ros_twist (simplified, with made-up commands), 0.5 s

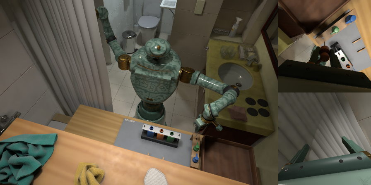R 108 -548 674, 87 -48 15, -40 -85 -35, 110. L 433 386 250, 1 0 -100, 66 -75 0, 32. Base. Camera 1043 145 1213, -62 -17 -76, -28 96 2

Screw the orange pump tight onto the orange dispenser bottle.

right_twist: {linear: {x: 0.000, y: 0.000, z: 0.000}, angular: {x: 0.00, y: 0.00, z: 0.00}}
right_gripper: {position: 0.110}
left_twist: {linear: {x: 0.021, y: -0.210, z: 0.052}, angular: {x: 0.00, y: 0.00, z: 1.08}}
left_gripper: {position: 0.027}
cmd_vel: {linear: {x: 0.000, y: 0.000}, angular: {z: 0.000}}
